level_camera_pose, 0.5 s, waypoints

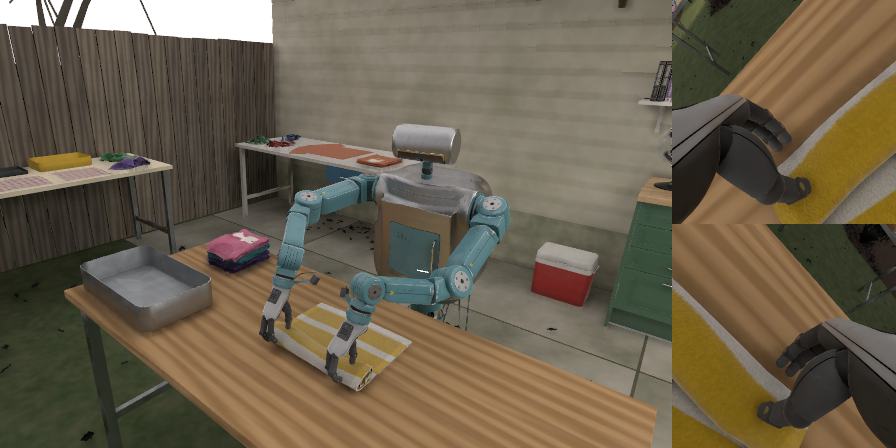R -145 731 1079, 13 98 16, -60 21 -78, 46, tips 15 16 124, 21 78 125, 4 77 126. L 37 730 924, 14 98 16, 65 -21 73, 46, tips 15 -16 124, 21 -78 125, 4 -78 125. Base. Camera 1576, 1 34 94, 100 -2 0
R464683520513598516440521422046t500500500i500500500m500500500 L509683481514598516565479573046t500500500i500500500m500500500 B500500500

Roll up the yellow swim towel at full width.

R464687520513598517440522423046m500499500 L509687481514598515565480573046m500501500
